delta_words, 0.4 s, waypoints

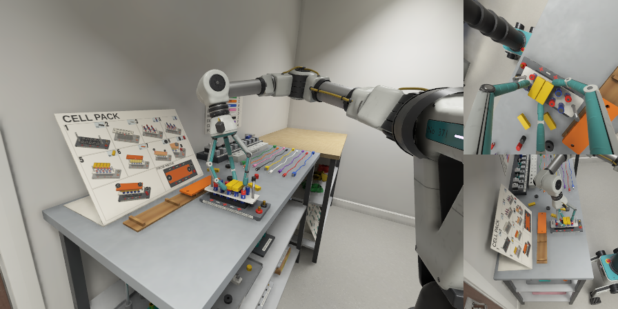R 21 249 582, 26 95 -15, -82 30 49, 57, tips 0 -34 200, 31 18 200, -31 18 200. Base. Camera 325, 1 27 96, 100 -5 0

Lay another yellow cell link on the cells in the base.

R right 0 open 12t500491500i504504499m496505499 B500500500
